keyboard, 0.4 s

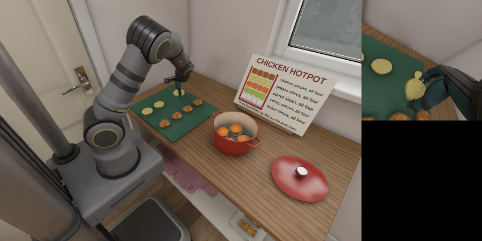R -31 523 804, 0 100 0, -16 0 99, 50, tips 13 7 105, 18 69 105, 3 69 105. Base. Camera 625, -3 67 74, 100 4 0

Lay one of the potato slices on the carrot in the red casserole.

> d59 r16 s68 e12 x15
